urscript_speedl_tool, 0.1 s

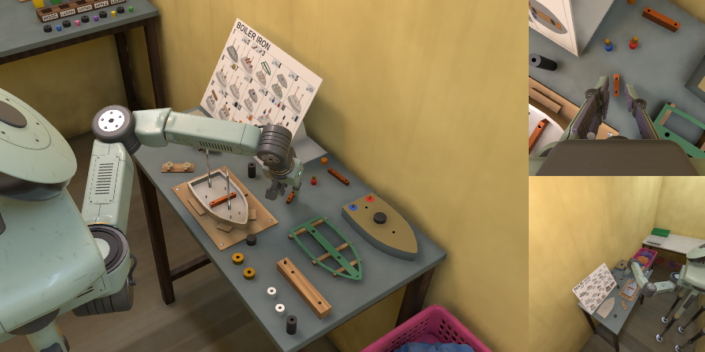R 69 971 1039, 18 90 40, 91 0 -42, 26. Base. Camera 1023, 0 67 75, 100 0 0

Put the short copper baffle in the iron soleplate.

speedl(in_tool([-0.030, 0.000, 0.061, 0.00, 0.00, 0.00]), a=5)
rq_move(201)
set_base([0.000, 0.000, 0.00])
